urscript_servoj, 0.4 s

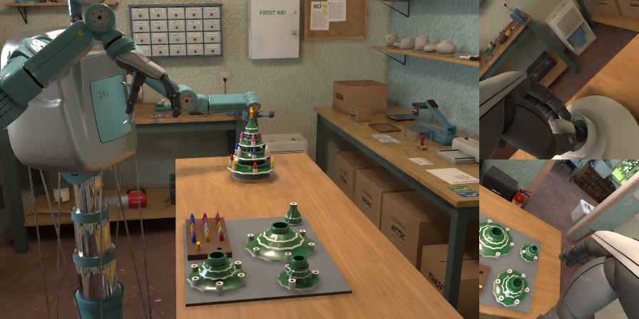R joints 48 67 -17 119 68 -96 33, 429 -371 413, 0 0 -100, 100 0 0, 96, tips 15 -12 123, 21 106 124, 4 106 125. L joints 38 26 25 44 -32 -80 78, 412 649 82, -1 -1 -100, 33 -94 1, 16, tips 15 -31 124, 24 -61 125, 6 -63 125. Torso joints 510. Base. Camera 922 -1424 619, -25 93 -28, 97 26 -2
servoj([0.8374, 1.1737, -0.2882, 2.0770, 1.1790, -1.6715, 0.5764]) # right
rq_move(0) # right
set_thumb([0.015, -0.012, 0.123]) # right
set_index([0.021, 0.106, 0.124]) # right
set_middle([0.004, 0.106, 0.125]) # right
servoj([0.6677, 0.4595, 0.4307, 0.7705, -0.5520, -1.3888, 1.3565]) # left
rq_move(212) # left
set_thumb([0.015, -0.031, 0.124]) # left
set_index([0.024, -0.061, 0.125]) # left
set_middle([0.006, -0.063, 0.125]) # left
set_torso([0.510])
set_base([0.000, 0.000, 0.0000])

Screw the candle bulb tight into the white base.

servoj([0.8389, 1.1725, -0.2892, 2.0774, 1.1783, -1.6729, 0.5771]) # right
servoj([0.4583, 0.4583, 0.4561, 1.0588, -0.3401, -1.2741, 0.9539]) # left
rq_move(255) # left
set_thumb([0.016, -0.041, 0.121]) # left
set_index([0.023, -0.057, 0.124]) # left
set_middle([0.006, -0.058, 0.123]) # left
set_base([0.000, 0.000, 0.0001])
